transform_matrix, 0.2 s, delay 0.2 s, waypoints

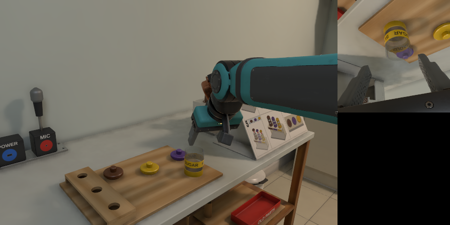R 391 -291 963, 43 -38 -82, 65 76 -1, 74. Camera 114 316 1249, 52 -79 -31, -83 -56 2
matrix: -0.627 0.653 0.425 0.391 0.534 0.757 -0.375 -0.291 -0.567 -0.008 -0.823 0.963; gripper: 0.074

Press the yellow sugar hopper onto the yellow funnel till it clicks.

matrix: -0.629 0.651 0.426 0.390 0.535 0.759 -0.370 -0.278 -0.564 -0.005 -0.825 0.952
